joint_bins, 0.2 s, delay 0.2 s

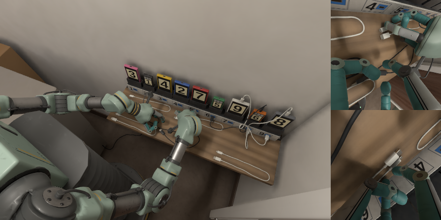R joints 23 17 -11 83 63 -85 -5, 597 -209 809, 47 36 -81, 64 49 59, 32, tips 0 29 102, 18 13 146, -18 10 147. L joints 35 6 -61 94 48 -73 -150, 493 -142 855, 39 -56 -73, 41 -60 68, 10, tips 0 0 146, 16 -10 108, -17 -10 109. Torso joints 448. Base. Camera 200 -425 1705, 36 31 -88, 58 -81 -5

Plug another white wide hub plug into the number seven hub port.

132 134 126 120 150 118 103 55 128 128 128 128 125 129 128 128 128 128 128 128 128 128 128 128 18 128 128 128 128 128 128 128 128 128 128 128 128 128
